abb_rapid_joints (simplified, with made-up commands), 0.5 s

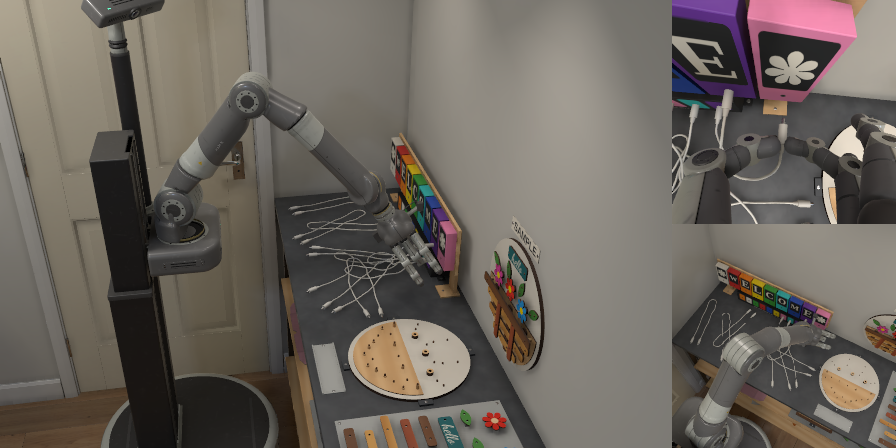R joints 12 30 -3 106 17 13 51, 725 -161 982, 55 -10 -83, 0 -99 12, 4, tips 0 -16 159, 30 96 176, 0 10 161, -30 96 175. Torso joints 764. Base. Camera 215 -1890 2144, 13 85 -50, 99 -16 -1
MoveAbsJ [12.3,29.9,-2.9,105.8,17.2,13.0,51.4], v10, fine, tool0;
g_MoveTo 3.5;
Set_thumb [0.0,-16.4,158.9];
Set_index [30.3,95.7,175.8];
Set_middle [0.0,10.4,161.5];
Set_ring [-30.3,95.7,175.4];
Set_torso [763.8];
Set_base [0.0,0.0,0.0];

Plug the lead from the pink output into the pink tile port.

MoveAbsJ [14.0,33.0,-0.9,100.9,16.6,15.4,49.1], v50, fine, tool0;
g_MoveTo 0.0;
Set_thumb [0.0,-4.4,150.9];
Set_index [30.3,88.5,178.4];
Set_middle [0.0,-8.6,148.5];
Set_ring [-30.3,88.7,178.3];
